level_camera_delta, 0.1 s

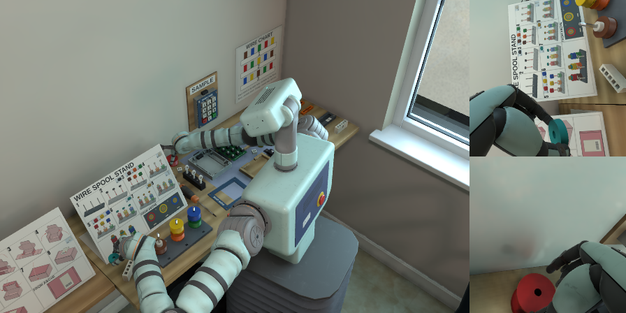R -267 1404 1557, -32 95 1, 2 0 100, 41, tips 12 3 105, 12 76 106, 5 37 62. L -361 1209 885, -60 80 -9, 15 0 -99, 17, tips 12 -18 105, 13 -60 105, 6 -37 56. Base. Camera 1441, 0 67 74, 100 0 0

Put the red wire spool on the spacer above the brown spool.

R500509500500500500495t500504500i500496500m500500500 L500500500500500500485t501494499i501506499m500500500 B500500500
